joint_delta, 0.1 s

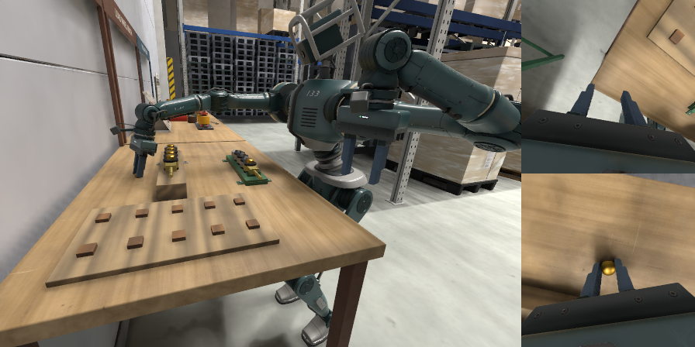R joints 91 11 -106 38 -79 67 10, 688 -148 17, 25 7 -96, 28 -96 0, 25. L joints 101 95 -77 116 -79 112 34, 302 449 164, 0 -1 -100, 20 -98 1, 48. Torso joints 329. Base. Camera 674 741 307, -44 -83 -33, -89 46 4

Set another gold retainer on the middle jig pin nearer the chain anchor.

R521507504514503518506475 B500500500
